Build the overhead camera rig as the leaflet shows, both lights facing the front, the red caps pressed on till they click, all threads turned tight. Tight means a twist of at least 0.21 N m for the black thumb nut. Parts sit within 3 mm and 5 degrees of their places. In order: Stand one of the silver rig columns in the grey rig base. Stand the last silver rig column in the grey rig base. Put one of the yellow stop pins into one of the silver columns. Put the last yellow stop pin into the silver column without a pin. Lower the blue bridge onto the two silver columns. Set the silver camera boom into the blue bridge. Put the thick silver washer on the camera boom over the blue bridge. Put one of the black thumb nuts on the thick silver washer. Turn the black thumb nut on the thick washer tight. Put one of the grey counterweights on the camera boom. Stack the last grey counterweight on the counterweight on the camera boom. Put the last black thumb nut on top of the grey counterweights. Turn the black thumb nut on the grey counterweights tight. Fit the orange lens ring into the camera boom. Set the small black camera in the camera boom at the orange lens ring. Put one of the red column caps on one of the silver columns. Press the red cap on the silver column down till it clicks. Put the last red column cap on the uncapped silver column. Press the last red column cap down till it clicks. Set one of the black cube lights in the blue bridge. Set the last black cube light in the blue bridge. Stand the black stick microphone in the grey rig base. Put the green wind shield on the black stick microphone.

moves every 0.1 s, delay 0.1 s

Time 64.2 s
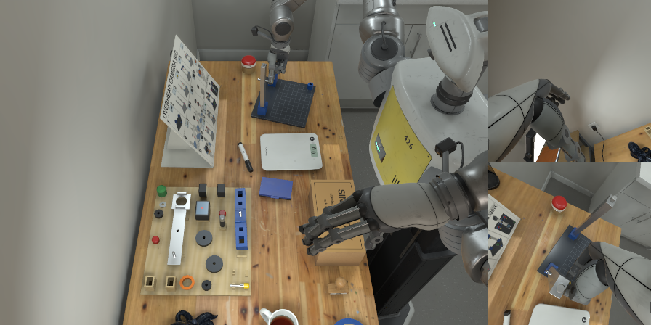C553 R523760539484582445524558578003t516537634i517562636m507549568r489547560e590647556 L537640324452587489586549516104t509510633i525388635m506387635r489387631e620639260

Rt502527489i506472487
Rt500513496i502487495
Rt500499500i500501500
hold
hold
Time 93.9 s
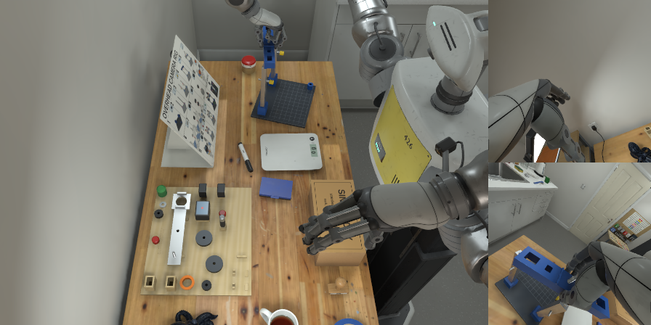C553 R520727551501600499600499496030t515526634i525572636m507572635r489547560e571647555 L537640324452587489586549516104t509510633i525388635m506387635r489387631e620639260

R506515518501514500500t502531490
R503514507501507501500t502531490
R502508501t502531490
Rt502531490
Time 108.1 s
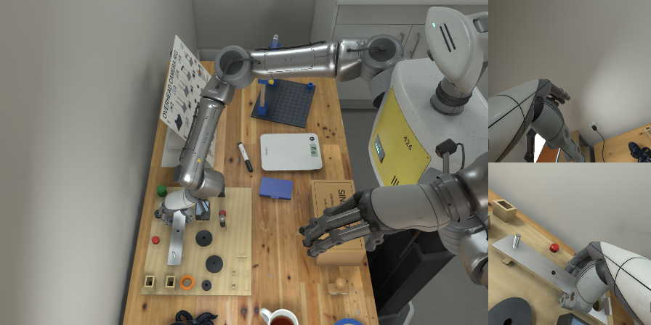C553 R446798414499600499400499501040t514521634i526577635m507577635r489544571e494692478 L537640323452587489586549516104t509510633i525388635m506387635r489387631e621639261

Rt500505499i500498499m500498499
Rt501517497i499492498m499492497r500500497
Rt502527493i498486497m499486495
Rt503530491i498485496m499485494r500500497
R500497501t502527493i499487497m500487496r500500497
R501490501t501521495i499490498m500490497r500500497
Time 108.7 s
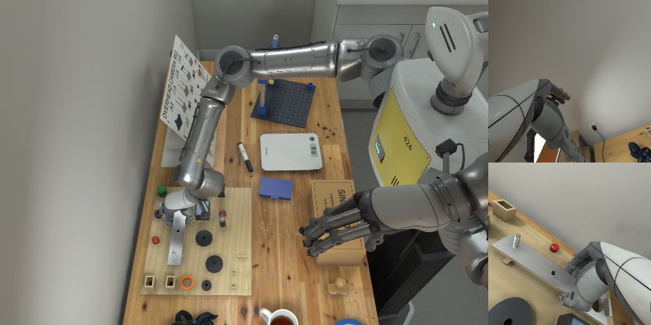C553 R446798414499600499400499501035t514524634i525574635m507574635r489544569e494692478 L537640323452587489586549516104t509510633i525388635m506387635r489387631e621639261

R501482501t501523495i499489498m499489497r500500497
R501478502t502526493i498487497m499487496r500501497
R501478501t502529491i498485496m499486495r500501497
R501485501t502530490m500485494r500501497
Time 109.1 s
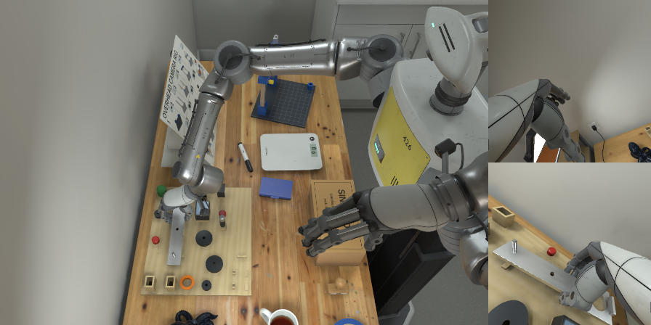C553 R446793415499600499400499501035t514524634i526575636m507574635r489544565e494688480 L537640323452587489586549516104t509510633i525388635m506387635r489387631e621639261

Rt502530491m499485495r500501497
Rt502530491
Rt502530491r500501498
R501496502t502530491r500501499
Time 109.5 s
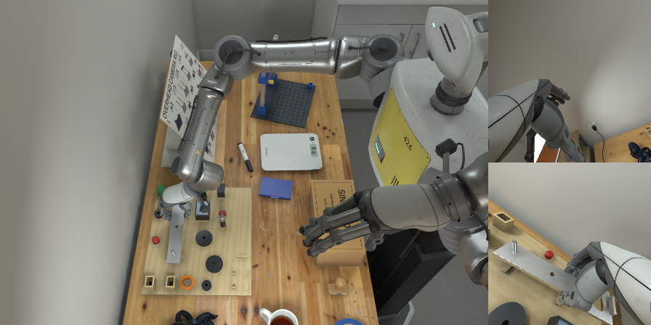C553 R446790414499600500400499501034t514524634i525574636m506574635r489545561e493685480 L537640323452587489586549516104t509510633i525388635m506387635r489387631e621639261

R504485505500503500500t502530491
R507473510500507500500t502530491
R512464519499511501500t502530491
R518459529499515501500t501530491
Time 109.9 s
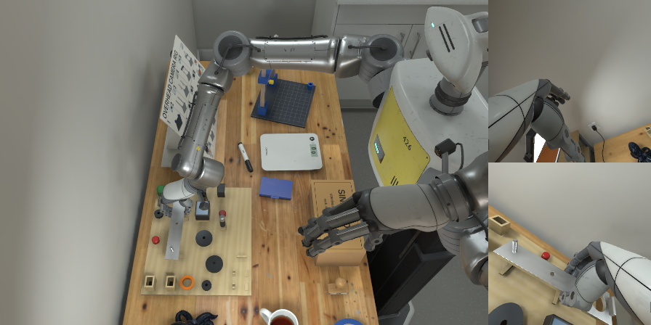C553 R447784416499600500400499505034t514524634i525574636m506574635r489546560e493681483 L537640323452587489586549516104t509510633i525388635m506387635r489387631e621639261

R522459536499516500500t501530491
R525464539499516500500t501530491e509473528
R526468542499516500500t501530491
R526470543500516500500t501530491
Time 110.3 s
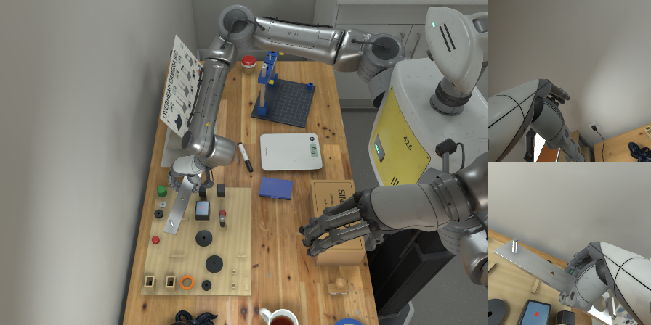C553 R455768430497600498404497527034t514524634i525574636m506574635r489546560e496670495 L537640323452587489586549516104t509510633i525388635m506387635r489387631e621639261

R527471544500516500500t501530491
R528473544500516500500t501530491
R528475545500515500500t501530491
R528476546500516500500t501530491
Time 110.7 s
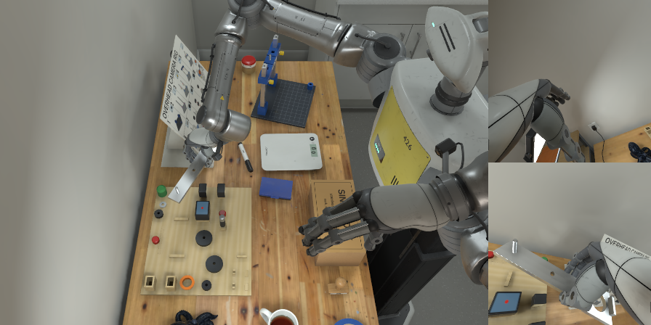C553 R465756448495600498413496549034t514524634i525574636m506574635r489546560e503661509 L537640323452587489586549516104t509510633i525388635m506387635r489387631e621639261

R528477546500516500500t500530491m500486495
R529478546500516500500t500530490
R529479547499516500500t500530490
R530479547499516500500t500530490
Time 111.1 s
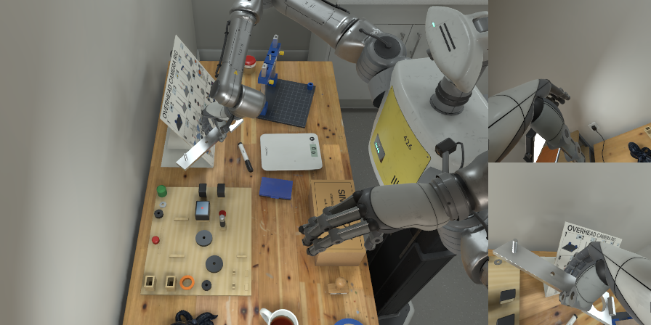C553 R477747467493600498426496567034t514524634i525574636m507574635r489546560e514655524 L537640324452587489586549516104t509510633i525388635m506387635r489387631e621639261

R530480547500516500500t500530491i499484495e536486529
R530482547500516501500t500530491
R529483547500516501500t500530491
R530483547500516500500t500530491i498485496
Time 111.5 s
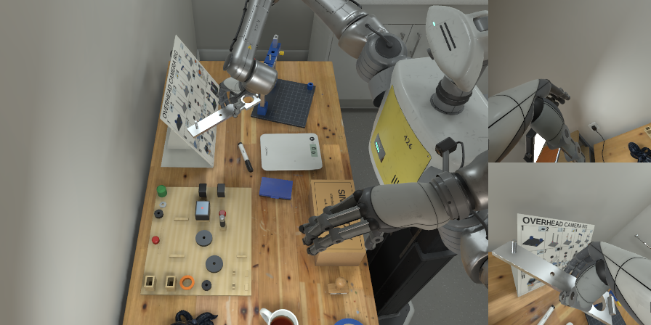C553 R489739487492600499443496582034t514524634i526574635m507574635r489546560e531649538 L537640324452587489586549516104t509510633i525388635m506387635r489387631e620639260

R530484548500516500500t500530491
R530485548499516501500t500530491
R531487548499516501500t500530490
R531488548500516500500t500530490
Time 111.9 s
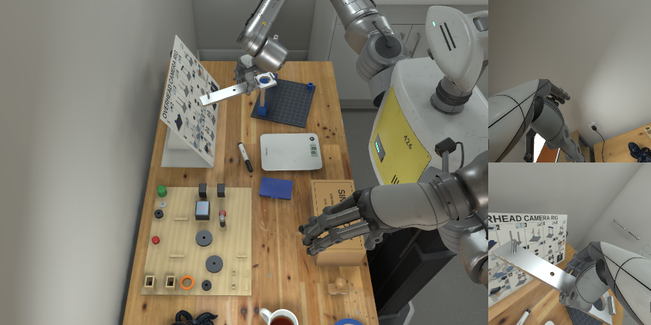C553 R500733507491600499463497593034t514524634i526574636m507574635r489546560e554646550 L537640324452587489586549516104t509510633i525388635m506387635r489387631e620639260

R530490547500516500500t500530490i498485495
R530491547500516501500t500530491
R530493548500516501500t499530491e556503505
R531496547500516501500t499530491
